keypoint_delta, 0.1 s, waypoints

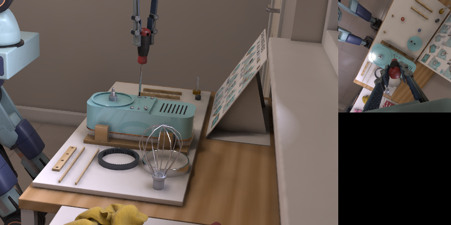R -49 345 1486, 0 100 1, 80 0 60, 31. Base. Camera 1366, 2 35 93, 100 -6 0

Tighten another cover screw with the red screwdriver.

R499504500504500510495500491 B500500500
